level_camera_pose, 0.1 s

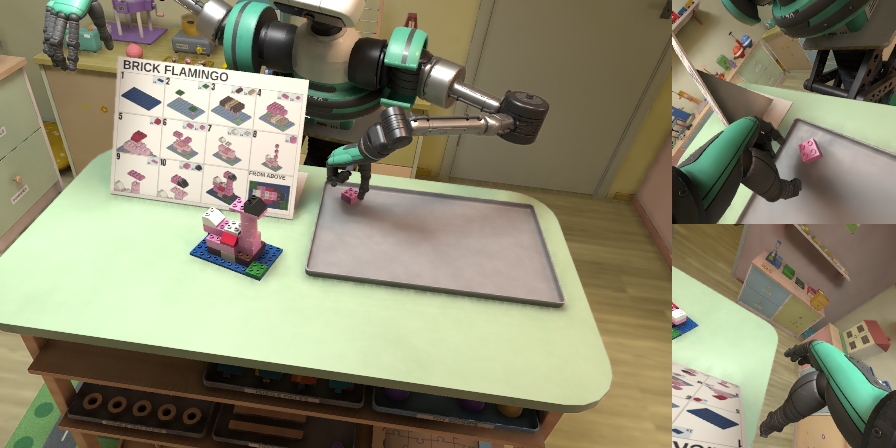R -454 393 965, 0 100 0, -29 0 -96, 96, tips 15 -12 123, 21 106 124, 4 106 125, -13 107 122, -28 104 102. L 71 642 918, 0 100 -1, 79 -1 -61, 38, tips 15 -10 124, 15 -83 125, 6 -43 74, -10 -40 66, -21 -39 60. Base. Camera 1499, 5 63 77, 100 -7 0
R386598491500600500471500404096t500500500i500500500m500500500r500500500l500500500 L518661479500600499579499439038t500500500i500500500m500500500r500500500l500500500 B500500500

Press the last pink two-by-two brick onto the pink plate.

L519663484501600500572500430038i501500500m500500499
